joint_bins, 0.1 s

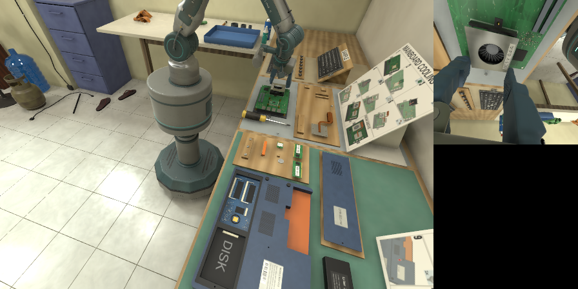R joints 13 24 117 31 52 -113, 478 1 880, -4 43 -90, -98 18 13, 64. Torso joints 89. Base. Camera 353 -940 1360, -11 69 -72, 99 17 2

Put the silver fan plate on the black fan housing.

129 129 129 130 127 124 164 128 128 128 128
